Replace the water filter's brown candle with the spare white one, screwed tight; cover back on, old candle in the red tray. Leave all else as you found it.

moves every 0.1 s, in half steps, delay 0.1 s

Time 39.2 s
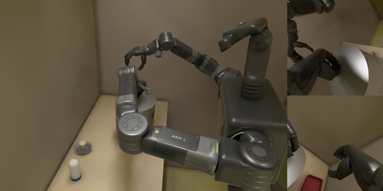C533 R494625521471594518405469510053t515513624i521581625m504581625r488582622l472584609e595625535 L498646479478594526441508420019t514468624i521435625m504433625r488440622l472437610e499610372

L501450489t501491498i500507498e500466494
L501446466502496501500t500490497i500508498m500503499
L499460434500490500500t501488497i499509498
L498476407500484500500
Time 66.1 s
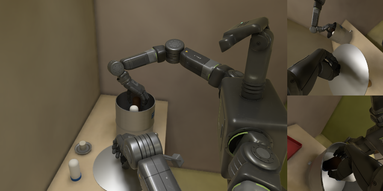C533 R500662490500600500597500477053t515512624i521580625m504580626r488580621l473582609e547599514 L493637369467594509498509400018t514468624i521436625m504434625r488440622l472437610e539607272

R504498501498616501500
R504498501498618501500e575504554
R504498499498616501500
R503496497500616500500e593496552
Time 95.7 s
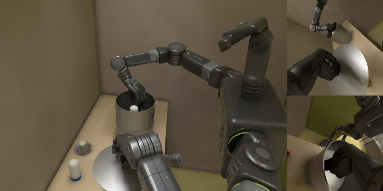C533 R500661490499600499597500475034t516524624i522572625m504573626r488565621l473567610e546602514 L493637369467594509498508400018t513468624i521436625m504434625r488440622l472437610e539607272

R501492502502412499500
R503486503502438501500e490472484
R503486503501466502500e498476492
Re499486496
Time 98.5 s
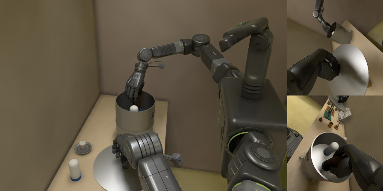C533 R500656489499600500448499415034t515524624i520573625m503573626r488565621l473567610e584597533 L494637369467594509498508400018t513468624i521436625m504434625r488440622l472437610e539607272

R501482498500524500500
R502462499500510500500e510486499
R502438499500508500500e510478497
R502414501500510500500e509472495
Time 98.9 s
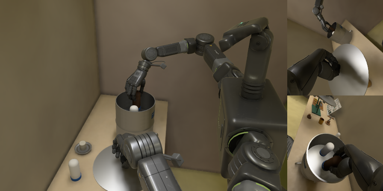C533 R500650489500600499438499422034t515524624i520573625m503574626r488565621l473567610e587595533 L493637369467594509498508400018t513468624i521436625m504434625r488440622l472437610e539607272

R502398499500512500500e511470495
R500396508500514500500t503541482m501481493e511470495
R500410531502518499500e514478496
R498430563502520499500e518486499
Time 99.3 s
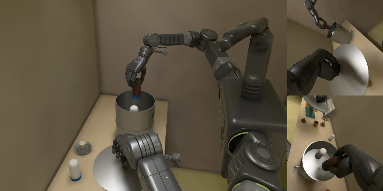C533 R500630492500600500430499429034t515524624i520573625m503573626r488565621l473567610e589589532 L494637369467594509498509400018t513468624i521436625m504434625r488440622l472437610e539607272

R496462594500522500500
R495486613500522500500
R496500623500522500500
R497502619500522500500e507512504
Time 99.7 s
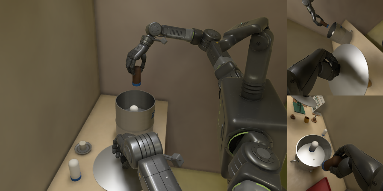C533 R499626513500600499420499440034t515524624i520573625m503573626r488565621l473567610e592591533 L494637369467594509498508400018t513468624i521436625m504434625r488440622l472437610e539607272

R496512615500524500500e507508502
R497530611502528501500e505508503
R497556596502530499500
R498580575502530499500
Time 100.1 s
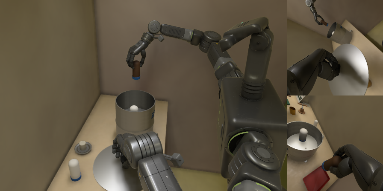C533 R498633535500600499410499456034t515524624i520573625m503573626r488565621l473567610e594594534 L494637369467594509498508400018t513468624i521436625m504434625r488440622l472437610e539607272

R497600551500528500500
R499612527501526502500
R500616508501524502500
R502616499502524501500t502541482e510540506 Le501500502
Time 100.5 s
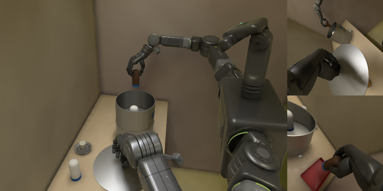C533 R498655543500600499404499474034t515524624i520573625m503573626r488565621l473567610e595601535 L494637369467594509498508400018t513468624i521436625m504434625r488440622l472437610e539607272

R501616496500524500500
R501614496500522500500
R499610496501520502500
R501602496502518501500
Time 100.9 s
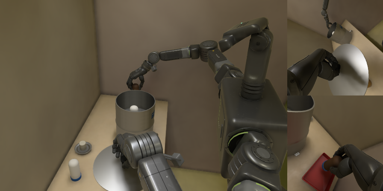C533 R497679543500600499401500489034t514524624i520573625m503574626r488565621l473567610e594607536 L494637369467594509498508400018t513468624i521436625m504434625r488440622l472437610e539607272

R501580498501514502500
R501556498
R499536498500502500500
R499520498
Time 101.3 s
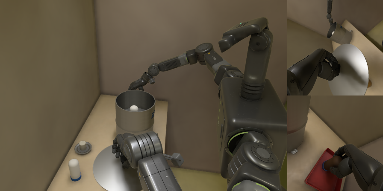C533 R497693543499600499400499495034t514524624i520573625m503574626r488565621l473567610e591610535 L494637369467594509498508400018t513468624i521436625m504434625r488440622l472437610e539607272

hold
hold
hold
R502502499t503536486i500476493m502483494
R502504499t501516496i500490498m501493498
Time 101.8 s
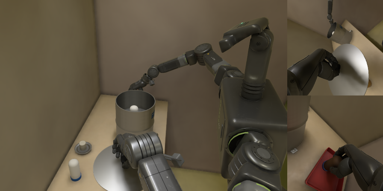C533 R497693542499600500400499495034t514524624i520572625m503573626r488565621l473567610e590611535 L494637369467594509498508400018t513468624i521436625m504434625r488440622l472437610e539607272

Rt500499500i500501500m499500500
R502504499m499501500r500501500l500501500
Rt500499500i499502500m500502500r500503500l500503500
R502500499t500499500i499502500m500502500r500504500l500504500
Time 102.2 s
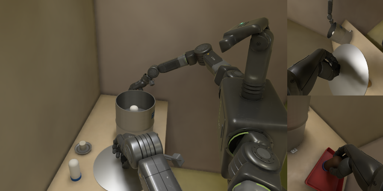C533 R497694543499600500400499495039t514521624i520574626m502575626r488566621l473568610e590611535 L494637369467594509498508400018t513468624i521436625m504434625r488440622l472437610e539607272

R502494499t500497500i500504500m500504500r500506500l500506500
R501488498t501489500i501509500m501508500r500513500l500513500
R499480498i501510500m501509500r500513500
R499470498t501493500i501505500m501504499r500510500l500508499
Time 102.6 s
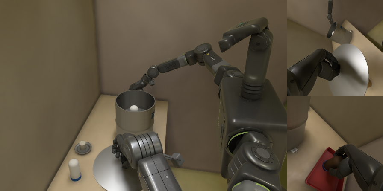C533 R497693542499600500400499495053t514514624i520581626m503582626r488577622l473580610e590610535 L494637369467594509498508400018t513468624i521436625m504434625r488440622l472437610e539607272

R498448501t500498500i501500500m500500499l500504499
R498426499i500498500
R490408494501500502500t500501500m500499500
R485404483501500504500
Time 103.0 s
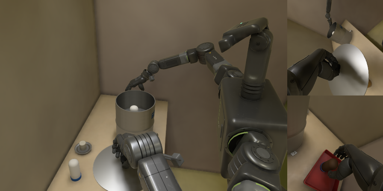C533 R497682542499600500400499495059t515510624i521583626m503583625r488583622l473585609e594608536 L494637369467594509498508400018t513468624i521436625m504434625r488440622l472437610e539607272

R468408467505498509500
R455414450506496513500
R443420437507496517500e481474497
R442426431507496519500e474470495
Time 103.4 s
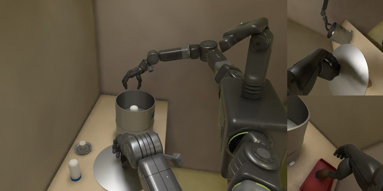C533 R489664535492600502400492494057t515511624i521583626m504583625r488583622l473585609e593604535 L494637369467594509498508400018t513468624i521436625m504434625r488440622l472437610e539607272

R439426427508494521500
R439428427508494521500
R441432427507496519500
R441438421507496517500
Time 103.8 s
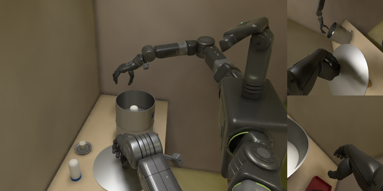C533 R476650521478597507403479490057t515511624i521583626m504583625r488583622l473585609e585598533 L494637369467594509498508400018t513468624i521436625m504434625r488440622l472437610e539607272

R441446412506494513500e440470479
R441458406505494511500e435468474
R446472401504494507500e430474469
R449484396e428478465
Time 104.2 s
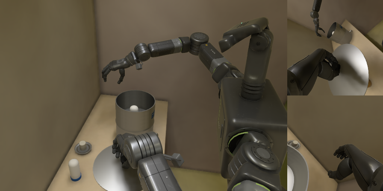C533 R463640504470595510405471485057t515511624i521583626m504583625r488583622l473585609e572592528 L493637369467594509498508400018t513468624i521436625m504434625r488440622l472437610e539607272

R457502394500496500500e425484460
R458510391499496498500e421486453
R466526391498496492500e422494451
R469534392497496490500e421498447
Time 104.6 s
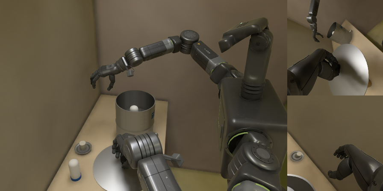C533 R454641482470595510406472482057t515511624i521583626m504583625r488583622l473585609e557590519 L493637369467594509498508400018t513468624i521436625m504434625r488440622l472437610e539607272

R474540395497496488500e429506445
R476544397497496488500e427508437
R476544397494496487500
R476546395496496486500
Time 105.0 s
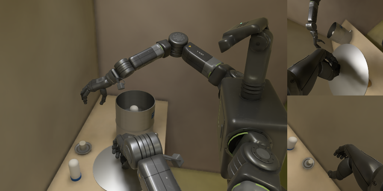C533 R448650460479597507404480480057t515511624i521583626m504583625r488583622l473585609e542591507 L493637369467594509498508400018t513468624i521436625m504434625r488440622l472437610e539607272

R474544397497496488500
R474542397497496488500e440522417
R476544397494496487500e445526413
R476542397495496489500e448534408
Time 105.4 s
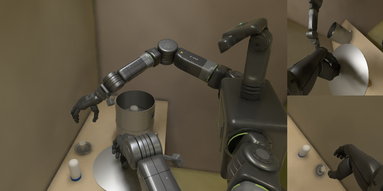C533 R443659439488599504403489478057t515511624i521583626m504583625r488583622l473585609e530596490 L493637369467594509498509400018t513468624i521436625m504434625r488440622l472437610e539607272

R476548395497498488500e452544401
R475544401497498488500e460546399
R479548416495498491500e472548410
R486550440496498493500e483548430 Lm500501500
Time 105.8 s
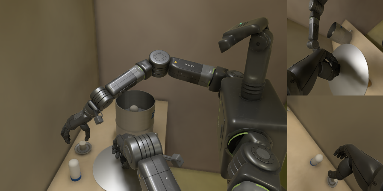C533 R438669418497600501403498476057t515511624i521583626m504583625r488583622l473585609e522605471 L493637369467594509498509400018t513468624i521436625m504434625r488440622l472437610e539607272

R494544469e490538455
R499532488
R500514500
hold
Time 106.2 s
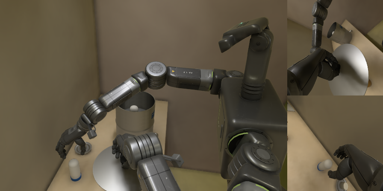C533 R436678411500600500403500476057t515511624i521583626m504583625r488583622l473585609e520611465 L493637369467594509498509400018t513468624i521436625m504433625r488440622l472437610e539607273

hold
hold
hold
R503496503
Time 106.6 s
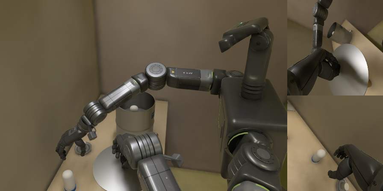C533 R436678411499600500403499476057t515511624i521583626m504583625r488583622l473585609e520611465 L493637369467594509498509400018t513468624i521436625m504433625r488440622l472437610e539607273

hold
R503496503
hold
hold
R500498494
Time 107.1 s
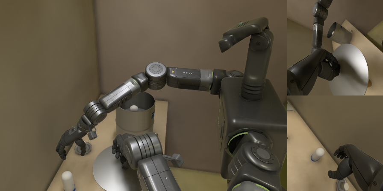C533 R436678412499600500403499476057t515511624i521583626m504583625r488583622l473585609e520610466 L493637369467594509498509400018t513468624i521436625m504433625r488440622l472437610e539607273

R499500482500502500500
R496504462500504500500e495530458
R491508444500506500500e498546440
R489516437500508500500e499554421
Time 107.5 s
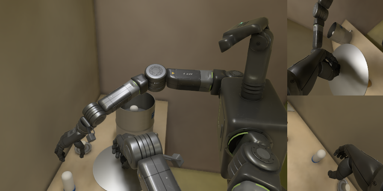C533 R435679406500600500403500477057t515511624i521583626m504583625r488583622l473585609e520615459 L493637369467594509498509400018t513468624i521436625m504433625r488440622l472437610e539607272

R489524437500508500500e506550409
R494534454e510546423
R498542476
R500544494501502502500
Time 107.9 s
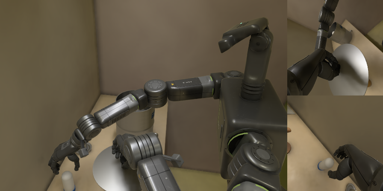C533 R433685395500600500402500481057t515511624i521583626m504583625r488583622l473585609e521624444 L493637369467594509498509400018t513468624i521436625m504433625r488440622l472437610e539607273

R502540499
R502532499
R502522501
R504510501
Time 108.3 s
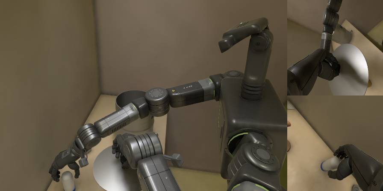C533 R432693394500600500402500482057t515511624i521583626m504583625r488583622l473585609e523629440 L493637369467594509498509400018t513468624i521436625m504433625r488440622l472437610e539607273

R503502503
hold
hold
hold
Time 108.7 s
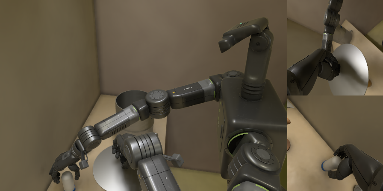C533 R432694395500600500402500482057t515511624i521583626m504583625r488583622l473585609e523629439 L493637369467594509498509400018t513468624i521436625m504434625r488440622l472437610e539607273

Lt502489497m500503499
Rt500503500i500498500m500497500r500497500l499496500
Rt500505500i500495500m500495500r500495500l499494500
Rt500505500m500495500r500495500l500494500
Rt500505500i500495500m500495500r500495500l500493500
Rt500504500i500495500m500495500r500495500l500493500
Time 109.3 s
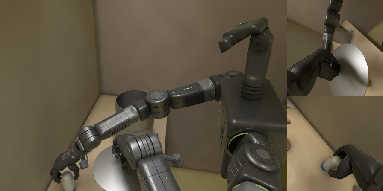C533 R432694395500600500402500482046t515516624i521578626m504577625r488578622l473577609e523629439 L493637369467594509498509400018t513468624i521436625m504434625r488440622l472437610e539607273

Rt500504500i500495500m500495500r500495500l500494500
Rt500504500i500494500m500495500r500495500l500494500
Rt500504500i500494500m500495500r500495500l500495500
Rt500503500i500498500m500499500r500494500l500498500
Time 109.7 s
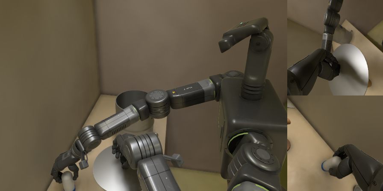C533 R432694395500600500402500482039t515519625i521572626m504572626r488571622l473569609e523629439 L493637369467594509498509400018t513468624i521436625m504434625r488440622l472437610e539607273

Rt501512498i500495499m500498499
Rt502521495i500490497m501496498
Rt502523494i500488497m501494498
R502494501t501514497i500492498m500496499
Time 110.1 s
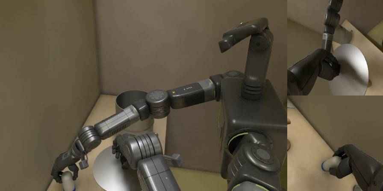C533 R432694395500600500402500482036t515521624i522572626m504573625r488567622l473569609e523629439 L493637369467594509498509400018t513468624i521436625m504434625r488440622l472437610e539607273

R504486501m500495499
R505472503i499491498
R507446511500498500500
R510424520t501514497
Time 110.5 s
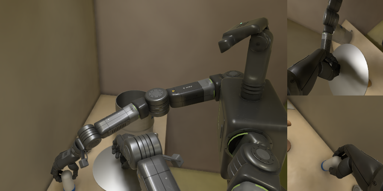C533 R433689395500600500402500482036t515521624i521572625m504573625r488567622l473569609e522626443 L493637369467594509498509400018t513468624i521436625m504434625r488440622l472437610e539607273

R519412540498496501500t501517496i499489497m500494498
R529412561498496501500t501519495i499488497m501493498e494448607
R535412577500496500500t501520495e502444613
R538412581500496500500e510446605
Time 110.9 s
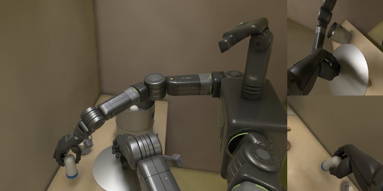C533 R437672406499600500402499480036t515522624i521572625m504573625r488567622l473569609e520616464 L493637369467594509498509400018t513468624i521436625m504434625r488440622l472437610e539607273

R538414579499496498500m500493498e518454597
R536412579499496498500e524456589
R536412579499496498500e528458581
R536414579500496500500e534460578
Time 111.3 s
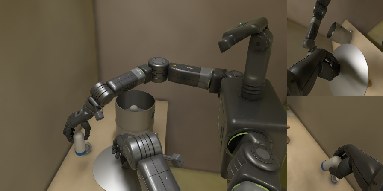C533 R444656421499600500403499477036t515522624i521572625m504573625r488567622l473569609e525607483 L493637369467594509498509400018t513468624i521436625m504434625r488440622l472437610e539607272

R537414581500496500500e536460573
R537414581499496498500
R539414583499494498500
R543420584500494500500
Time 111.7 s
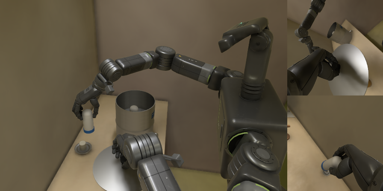C533 R451639437499600500403499474036t515522624i521572625m504573625r488567622l473569609e533600498 L493637369467594509498509400018t513468624i521436625m504434625r488440622l472437610e539607272

R552432583500492500500
R561440587500488500500e560482569
R572456588499484498500e569492572
R578468589499480498500e575500571
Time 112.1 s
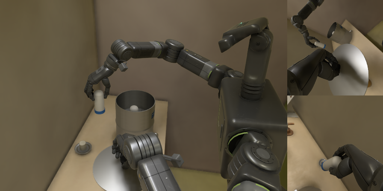C533 R463627454499600500406499467036t515522624i521572625m504573625r488567622l473569609e546597512 L493637369467594509498509400018t513468624i521436625m504434625r488440622l472437610e539607272

R583482585499478498500
R586490582500478500500
R590498581500476500500
R590502579502476499500
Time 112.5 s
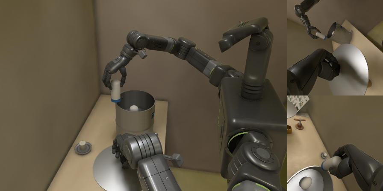C533 R480625471499600499412499452036t515522624i521572625m504573625r488567622l473569609e563600526 L493637369467594509498509400018t513468624i521436625m504434625r488440622l472437610e539607272

R590502579501476498500
R587506578499476498500
R574528565499474498500
R554554547500472500500e567522519
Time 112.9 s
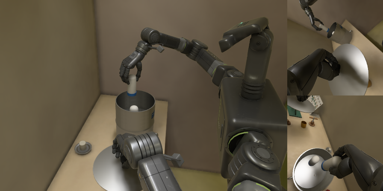C533 R497628486499600500421499438036t515522624i521572625m504573625r488567622l473569609e581605533 L494637369467594509498509400018t513468624i521436625m504434625r488440622l472437610e539607272

R530576525499474498500
R511586509499476498500
R500588500500478500500
R499582498500482500500
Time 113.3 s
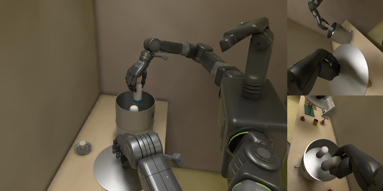C533 R501645490500600500434499425036t515522624i521572625m504573625r488567622l473569609e586611535 L493637369467594509498508400018t513468624i521436625m504434625r488440622l472437610e539607272

R502558499500488500500
R502536499500488500500
R502512499501478502500
R502502499500464500500
